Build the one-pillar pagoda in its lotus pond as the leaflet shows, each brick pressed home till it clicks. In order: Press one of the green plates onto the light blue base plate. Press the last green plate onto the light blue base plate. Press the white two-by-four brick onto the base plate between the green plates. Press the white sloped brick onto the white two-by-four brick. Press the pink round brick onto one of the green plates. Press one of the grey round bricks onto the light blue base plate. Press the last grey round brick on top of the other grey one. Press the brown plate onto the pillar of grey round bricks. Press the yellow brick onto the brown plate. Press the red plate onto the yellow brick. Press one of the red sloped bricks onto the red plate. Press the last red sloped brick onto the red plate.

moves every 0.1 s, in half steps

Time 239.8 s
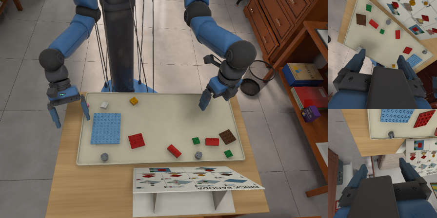C557 R438686349526576440594494534094e438649462 L563655360500600500411500454094e547621435

hold
B500502495
B500508483
B500515467
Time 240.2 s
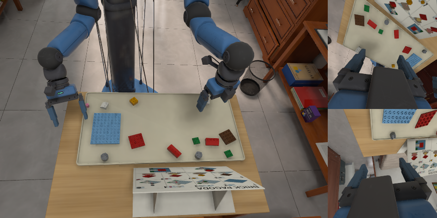C557 R435686351524576439595494530094e439649464 L560655358500600500409500458094e546621434

B500521452
B500526442
B500529436
B501529434
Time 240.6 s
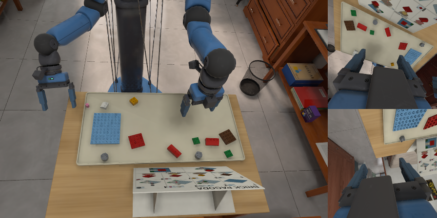C557 R422686364514576436599494515094e444649475 L547655351500600500404500473094e545621427

B501528436
B501525443
B501519454
B500513469
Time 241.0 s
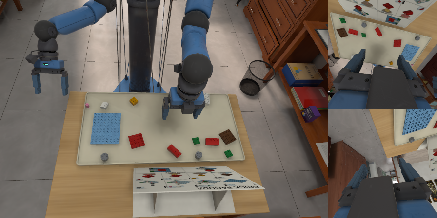C557 R410685380502576435600494496094e452649485 L530655344500600500400500491094e543621420

B500506485
hold
hold
hold
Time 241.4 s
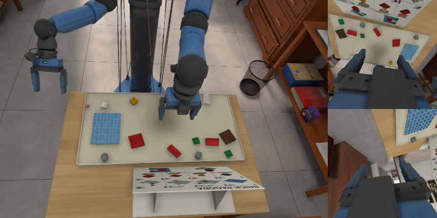C557 R409686382501576435600494495094e453649486 L528655344500600500400500493094e542621419

L500500500
hold
hold
hold
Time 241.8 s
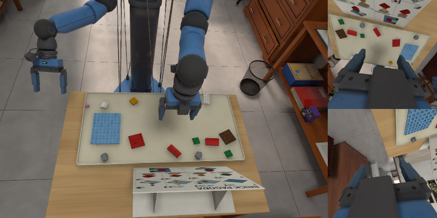C557 R409686382501576435600494495094e453649486 L529655344500600500400500493094e542621419

hold
hold
hold
R500504500 L500504500
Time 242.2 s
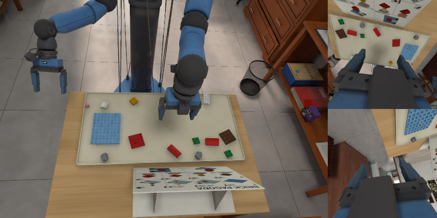C557 R409686382501576435600494495094e453649486 L529655344500600500400500493094e542621419

R500514500e500514500 L500514500e500514500
R502526500e500530500 L502526502e500530500
R500538500e500540500 L500538500e500540500
R500546500e500540500 L500546498e500542500
